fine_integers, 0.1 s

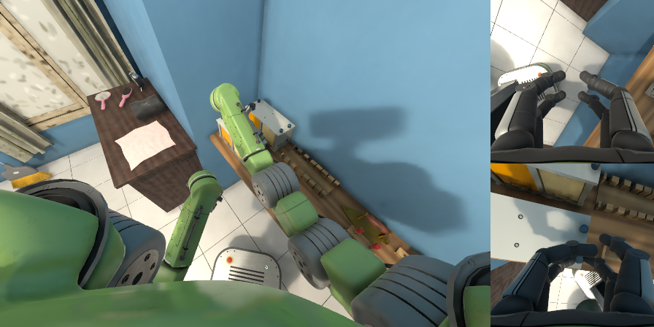R 598 73 1003, 24 -32 -92, -53 -83 14, 11, tips 18 22 113, 18 49 147, -18 26 147, -18 -3 143. L 334 192 884, 22 12 -97, 94 -27 18, 20, tips 19 18 147, 18 -18 147, -18 -18 147, -18 18 146. Base. Camera 102 15 1552, 54 9 -84, 17 -99 0
59765,7343,100300,27538,-7645,4760,1093,1842,2231,11298,1842,4923,14676,-1842,2625,14657,-1842,-272,14298,33405,19224,88388,24449,18721,3945,2038,1881,1833,14689,1842,-1805,14685,-1842,-1790,14654,-1842,1778,14628,0,0,0

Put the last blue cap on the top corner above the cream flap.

59788,7328,98996,27660,-7593,4848,1132,1842,2226,11320,1842,4956,14674,-1842,1724,14458,-1842,495,13945,33408,19187,88392,24450,18719,3944,2083,1881,1832,14693,1842,-1875,14633,-1842,-1781,14658,-1842,1808,14638,-24,0,0
